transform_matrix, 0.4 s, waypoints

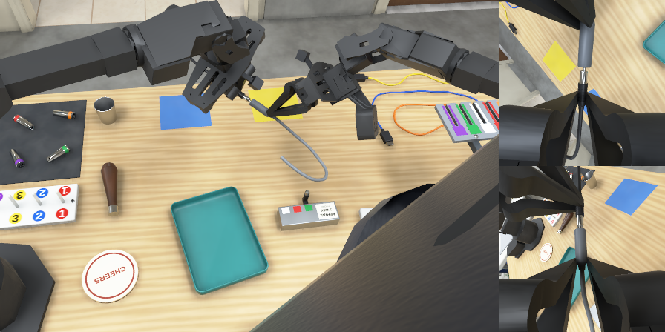R 344 20 1041, -10 72 -69, 77 -39 -51, 11. L 379 91 1054, 41 -12 -90, -74 54 -41, 9. Camera -139 69 1561, 58 -2 -81, 4 -100 5
right matrix: 0.634 0.767 -0.097 0.344 0.579 -0.388 0.717 0.020 0.513 -0.510 -0.690 1.041; gripper: 0.011
left matrix: -0.533 -0.739 0.413 0.379 -0.835 0.537 -0.119 0.091 -0.134 -0.408 -0.903 1.054; gripper: 0.009

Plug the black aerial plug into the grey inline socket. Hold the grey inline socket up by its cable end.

right matrix: 0.665 0.741 -0.098 0.344 0.559 -0.406 0.723 0.022 0.496 -0.535 -0.684 1.042; gripper: 0.001
left matrix: -0.539 -0.737 0.408 0.378 -0.833 0.539 -0.127 0.089 -0.127 -0.409 -0.904 1.053; gripper: 0.000
